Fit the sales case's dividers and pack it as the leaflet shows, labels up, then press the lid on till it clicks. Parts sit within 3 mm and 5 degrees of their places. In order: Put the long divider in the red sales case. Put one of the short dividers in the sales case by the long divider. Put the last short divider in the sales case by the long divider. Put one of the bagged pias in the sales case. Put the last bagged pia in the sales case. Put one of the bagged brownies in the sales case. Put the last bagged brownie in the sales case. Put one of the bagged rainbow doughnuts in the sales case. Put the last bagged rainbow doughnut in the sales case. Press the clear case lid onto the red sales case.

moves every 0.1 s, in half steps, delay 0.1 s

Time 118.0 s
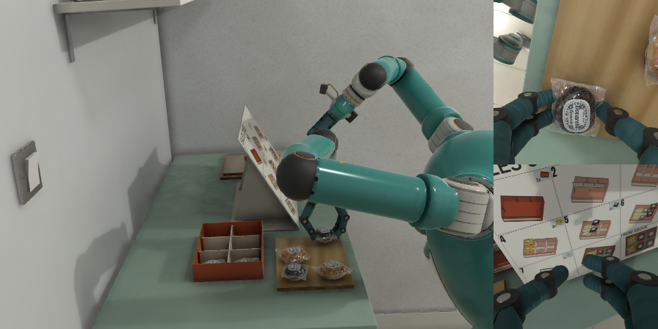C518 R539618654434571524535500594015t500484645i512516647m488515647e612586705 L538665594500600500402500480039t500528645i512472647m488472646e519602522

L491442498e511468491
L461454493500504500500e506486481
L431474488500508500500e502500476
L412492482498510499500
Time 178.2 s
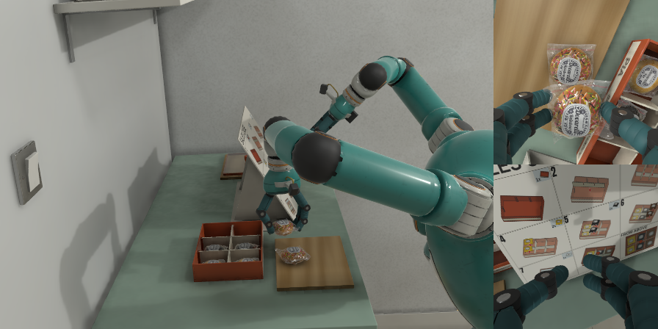C518 R539618654434571524535500594015t500484645i512516647m488515647e612587705 L511654583501600500404501474048t500533645i512468646m488468647e525589510

L429506582502514501500
L436504574502512501500
L445502564502510504500
L462502544502508504500
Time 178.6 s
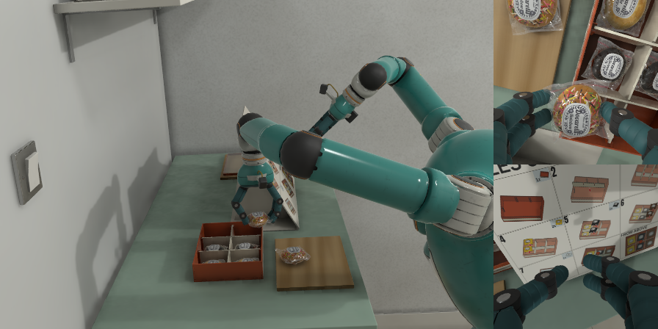C518 R539618654434571524535500594015t500484645i512516647m488515647e612586705 L496656600502600500401501483048t500533645i512468646m488468647e522594530

L475502526
L487500512
hold
hold
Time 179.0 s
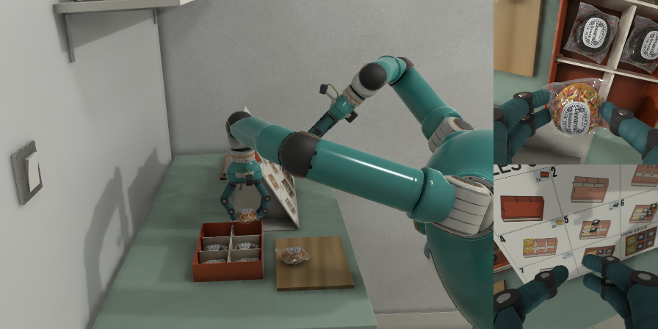C518 R539618654434571524535500594015t500484645i512516647m488515647e612586705 L490656607500600500401500487048t500533645i512468646m488468647e522597539

hold
hold
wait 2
L500508500
L500518500500502500500
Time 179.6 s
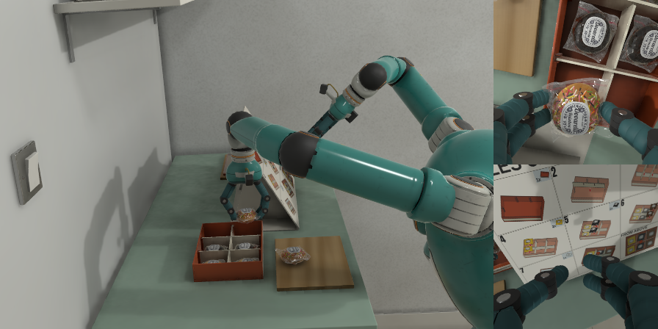C518 R539618654434571524535500594015t500484645i512516647m488515647e612586705 L490656607500600500401500487048t500533645i512468646m488468647e522597539

L500524500
L500522500
L500514500
Lt500498500
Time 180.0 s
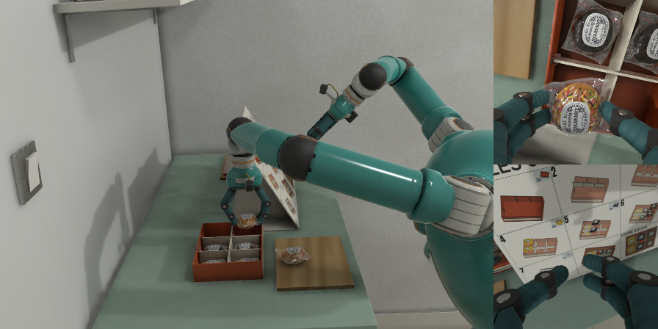C518 R539618654434571524535500594015t500484645i512516647m488515647e612586705 L490660607500600500401500488048t500533645i512468646m488468647e521598538

L500498500t500501500i500498500m500498500
L500496500t500507500i500493500m500492500
L500494500t500511500i500489500m500489500
L500492500t500510500i500490500m500489500
